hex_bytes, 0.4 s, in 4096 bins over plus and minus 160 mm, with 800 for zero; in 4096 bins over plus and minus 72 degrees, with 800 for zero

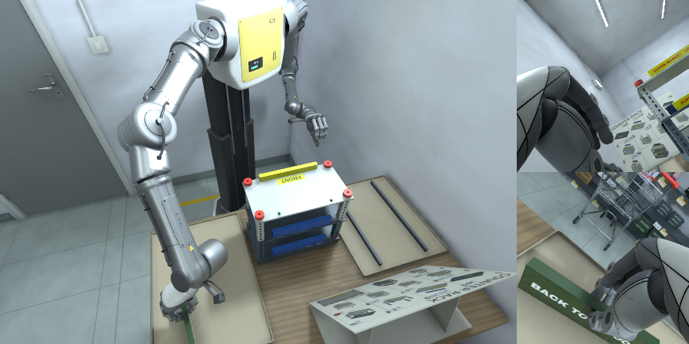R -227 808 254, 0 100 1, -92 0 -40, 10, tips 16 37 135, 25 64 136, 7 63 135, -11 43 72. L 240 708 901, 17 42 -89, -8 91 41, 19, tips 12 -8 134, 22 -42 120, 5 -43 116, -11 -41 115. Base. Camera 871, -2 71 71, 100 2 0

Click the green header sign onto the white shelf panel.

800800800800800800FFF82E8FA7C27ED76E7E37EE7757D98008008007FC8017FF800800800D21800800800800800800800800800800800800800800800
